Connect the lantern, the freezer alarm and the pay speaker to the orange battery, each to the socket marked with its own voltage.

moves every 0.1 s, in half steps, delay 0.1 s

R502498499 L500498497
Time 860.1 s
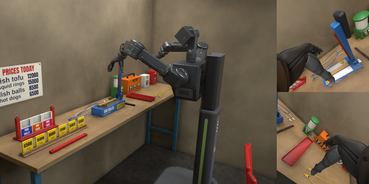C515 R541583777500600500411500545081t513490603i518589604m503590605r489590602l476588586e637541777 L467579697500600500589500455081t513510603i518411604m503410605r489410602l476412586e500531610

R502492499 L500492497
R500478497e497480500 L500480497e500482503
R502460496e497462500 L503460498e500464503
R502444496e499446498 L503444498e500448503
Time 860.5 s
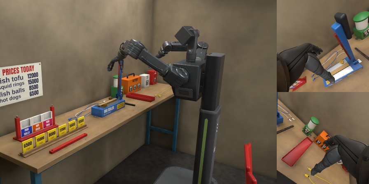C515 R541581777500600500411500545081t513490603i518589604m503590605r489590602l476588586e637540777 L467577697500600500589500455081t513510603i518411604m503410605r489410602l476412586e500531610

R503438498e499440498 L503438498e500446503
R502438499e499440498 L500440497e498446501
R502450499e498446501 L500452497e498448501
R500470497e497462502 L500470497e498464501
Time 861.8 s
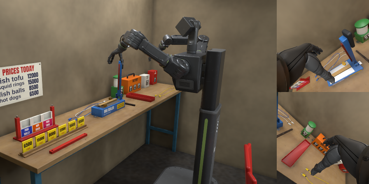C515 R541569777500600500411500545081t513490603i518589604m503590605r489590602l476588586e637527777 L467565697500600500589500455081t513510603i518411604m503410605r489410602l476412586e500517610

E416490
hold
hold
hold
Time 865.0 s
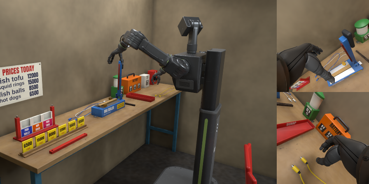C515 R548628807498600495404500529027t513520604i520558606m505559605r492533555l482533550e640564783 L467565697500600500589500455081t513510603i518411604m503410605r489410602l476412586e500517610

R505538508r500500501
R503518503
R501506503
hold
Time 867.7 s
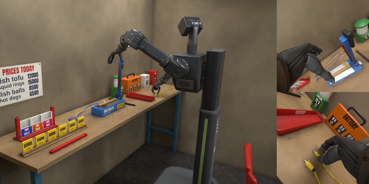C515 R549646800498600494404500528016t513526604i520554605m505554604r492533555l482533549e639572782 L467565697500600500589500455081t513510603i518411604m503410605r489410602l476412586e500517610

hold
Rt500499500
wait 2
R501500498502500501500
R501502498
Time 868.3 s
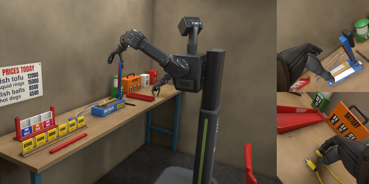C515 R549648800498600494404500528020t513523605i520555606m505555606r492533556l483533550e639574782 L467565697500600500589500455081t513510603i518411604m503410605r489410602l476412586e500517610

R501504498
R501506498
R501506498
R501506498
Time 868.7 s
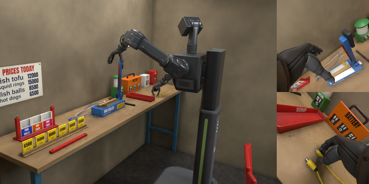C515 R549649800498600495404500528020t513523605i520555606m505555606r492533556l483533550e639575781 L467565697500600500589500455081t513510603i518411604m503410605r489410602l476412586e500517610

R501504498
R501504498
R501504496
R501506496
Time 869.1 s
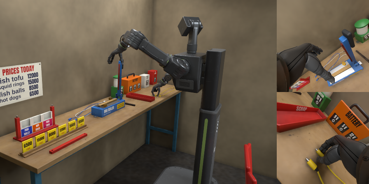C515 R549650800498600495404499528019t513523605i520555606m505555605r492533556l483533550e639576781 L467565697500600500589500455081t513510603i518411604m503410605r489410602l476412586e500517610

R501498498
Ri500500499
hold
Rm500501500
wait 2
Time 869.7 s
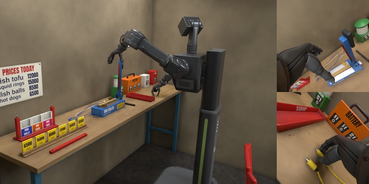C515 R549650800498600495404500528019t513523605i520555605m505555605r492533556l483533550e639576781 L467565697500600500589500455081t513510603i518411604m503410605r489410602l476412586e500517610

R503498497t500505500i500497500m500496500
hold
Rt500505500i500496500m500495500
Rt500505500i500496500m500495500
Rt500504500i500501500m500495500
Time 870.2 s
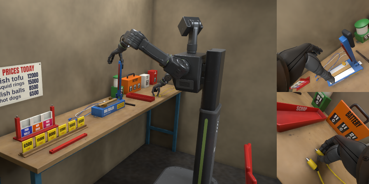C515 R549650800498600495404500528012t513527605i520553605m505551605r492533556l483533550e639576781 L467565697500600500589500455081t513510603i518411604m503410605r489410602l476412586e500517610

Rt500502499i500500501m500499500
Rt501510497i499496499m500497498r500501499l500500499
Rt502518493i499491497m499493496r500500497l500500498
Rt503524489i498488495m499489494
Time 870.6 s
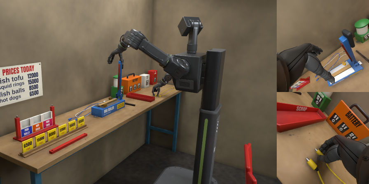C515 R549650800498600495404500528010t513528605i520553606m505550605r492534556l483533550e639576781 L467565697500600500589500455081t513510603i518411604m503410605r489410602l476412586e500517610

Rt502523490l500500498
Rm500488494r500500498l500500498
Rr500500498
Rr500500498l501500498
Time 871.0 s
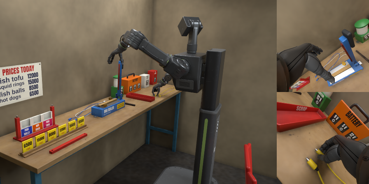C515 R549650800498600495404500528008t513530604i519551605m505549605r492533553l482533548e639576781 L467565697500600500589500455081t513510603i518411604m503410605r489410602l476412586e500517610

hold
Rr500500498l500500498
hold
hold
R510476497501502498500t502523490i499490497r500501498l500501498
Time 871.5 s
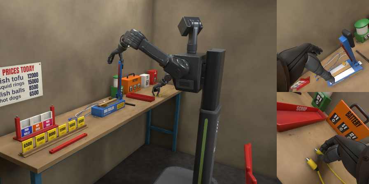C515 R549650800498600495404500528008t513530604i519551605m507549605r492533550l482533545e639576781 L467565697500600500589500455081t513510603i518411604m503410605r489410602l476412586e500517610

R527454498501508498500
R559438502501522498500
R590440501501532498500
R618448501498542499500m497488494r499501499l500501500
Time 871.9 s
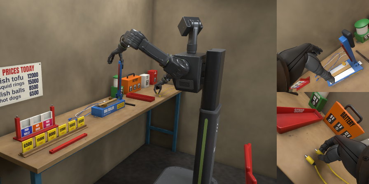C515 R557642801499600496407500537008t513530604i520551605m507549605r492534548l482534543e641557783 L467565697500600499589500455081t513510603i518411604m503410605r489410602l476412586e500517610

R632458502496550499500
R636468508494554498500
R629478511496554499500
R606486509496544499500
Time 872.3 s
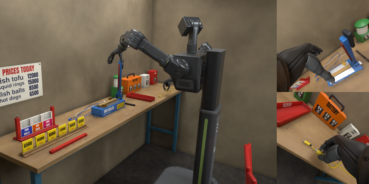C515 R578636802498600495421502562008t512530604i520551605m504549605r491535547l482535543e648539776 L467565697500600500589500455081t513510603i518411604m503410605r489410602l476412586e500517610

R581492508498534499500
R548496504499522497500
hold
hold
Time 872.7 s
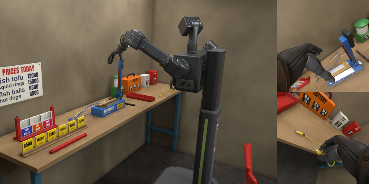C515 R589635803498600494432503573008t512530604i520551605m504549605r491535547l482535543e654536772 L467565697500600500589500455081t513510603i518411604m503410605r489410602l476412586e500517610

hold
hold
B500499501
B500494507
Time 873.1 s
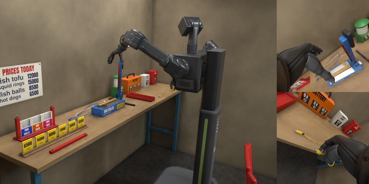C515 R589635803498600494432503574008t512530604i520551605m504549605r491535547l482535543e654536772 L467565697500600500589500455081t513510603i518411604m503410605r489410602l476412586e500517610

B501484518
B501471531
R503502503 B502460543
B503451553
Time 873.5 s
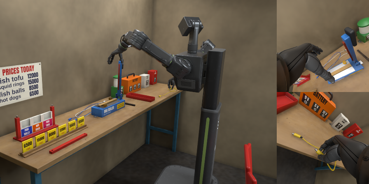C515 R583635809499600494428503569008t512530604i520551605m504549605r491535547l482535543e650536780 L468565694500600500592500461081t513510603i518411604m503410605r489410602l476412586e504517611

B505444561
B505440566
B505439568
B505440566
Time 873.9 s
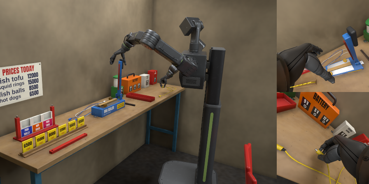C515 R564635825500600494417503555008t512530604i520551605m504549605r491535547l482535543e637536807 L472565693500600500597500478081t513510603i518411604m503410605r489410602l476412586e521517616

B505444562
B504450555
B502459546
B501469535
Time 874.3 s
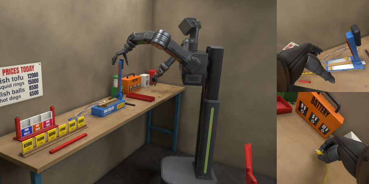C515 R542636838501600494408503539008t512530604i520551605m504549605r491535547l482535543e614536836 L476565691500600499600500496081t513510603i518411604m503410605r489410602l476412586e541517625

B501480522
hold
hold
hold
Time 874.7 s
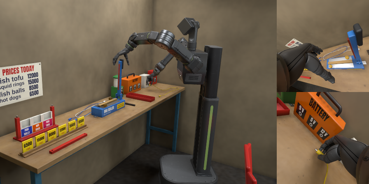C515 R537635840501600494406503535008t512530604i520551605m504549605r491535547l482535543e609536841 L476565691500600499600500500081t513510603i518411604m503410605r489410602l476412586e545517627

hold
hold
hold
hold
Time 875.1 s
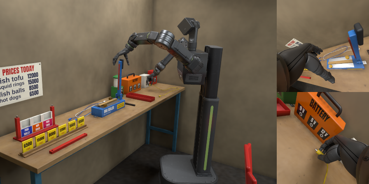C515 R537635840501600494406503535008t512530604i520551605m504549605r491535547l482535543e609536841 L477565690500600500600500500081t513510603i518411604m503410605r489410602l476412586e544517628

hold
R503498500500502500500
R512498516500514500500
R525500537499528499500
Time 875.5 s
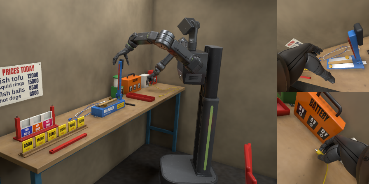C515 R537635841501600494407503537008t512530604i520551605m504549605r491535547l482535543e609536841 L477565690500600500600500500081t513510603i518411604m503410605r489410602l476412586e544517628

R539500562499546499500
R551502581497560497500
R559502592497572497500
R564502598497576497500
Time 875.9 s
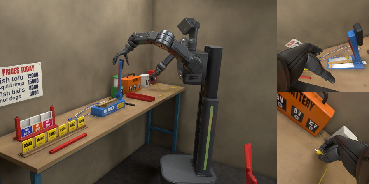C515 R545636853500600492423505564008t512530604i520551605m504549605r491535547l482535543e613535840 L477565690500600500600500500081t513510603i518411604m503410605r489410602l476412586e544517628

R567500601496578498500
R568500603496580498500
R568500603496580498500
R570500601496580498500
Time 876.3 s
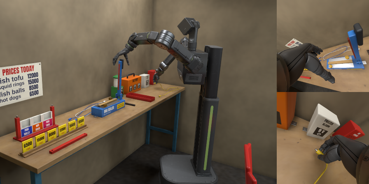C515 R554636868497599490454508588008t512530604i520551605m504549605r491535547l482535543e614534840 L477565690500600500600500500081t513510603i518411604m503410605r489410602l476412586e544517628

R571498600497580500500
R573498599497580500500
R570498599496580501500
R570500599496580501500
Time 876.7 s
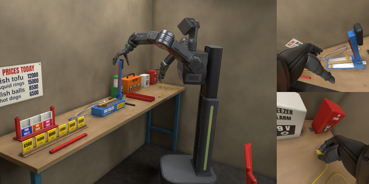C515 R567636887491599489504511599008t512530604i520551605m504549605r491535547l482535543e612535840 L477565690500600500600500500081t513510603i518411604m503410605r489410602l476412586e544517628

R562500595496576501500
R553502589499568501500
R533506573499552501500
R516508553499536501500
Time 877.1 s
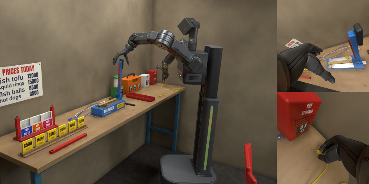C515 R575637901487599491539513591008t512530604i520551605m504549605r491535547l482535543e610538842 L477565690500600500600500500081t513510603i518411604m503410605r489410602l476412586e544517628

R503508533500522500500
R499504520
R500500508503506500500
hold
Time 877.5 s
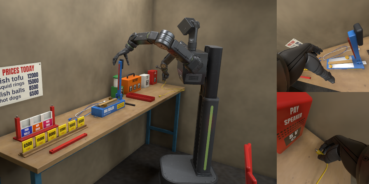C515 R576638907486599492551514585008t512530604i520551605m504549605r491535547l482535543e607544843 L476565690500600500600500500081t513510603i518411604m503410605r489410602l476412586e544517627

hold
R501498499
R501500499500500500500
hold
R501498499
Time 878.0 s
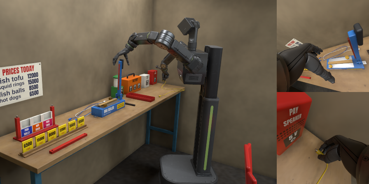C515 R576639907485599493552514585008t512530604i520551605m504549605r491535547l482535543e606544844 L477565690500600500600500500081t513510603i518411604m503410605r489410602l476412586e544517627

Rt503522491i498489496r500501499
hold
hold
hold
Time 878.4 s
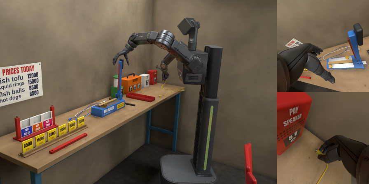C515 R576638908485599493552514585008t512530604i519551605m504549605r491536547l482535543e606544844 L477565690500600500600500500081t513510603i518411604m503410605r489410602l476412586e544517627

R484504506499494499500
R464510514499490499500
R441516524497484497500
R428516530497484497500
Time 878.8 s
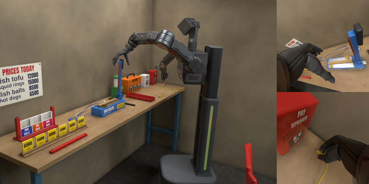C515 R572640909486599492549514586008t512530604i519551605m504549605r491536547l482535543e605546844 L477565690500600500600500500081t513510603i518411604m503410605r489410602l476412586e544517627

R435512529499488499500
R449506524
R472500514
hold
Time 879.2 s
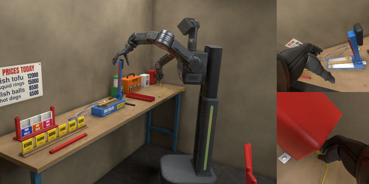C515 R562642914488599490543515589008t512530604i519551605m504549605r491536547l482535543e599556845 L476565690500600499600500500081t513510603i518411604m503410605r489410602l476412586e544517627

hold
R501498499
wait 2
R499498499501498499500
R496498501
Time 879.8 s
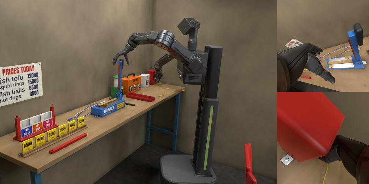C515 R561642915488599490543514589008t512530604i519551605m504549605r491536547l482535543e597558845 L477565690500600500600500500081t513510603i518411604m503410605r489410602l476412586e544517627

R494498503
R493496504
R491498502500502500500t502522491
R491498502501504501500
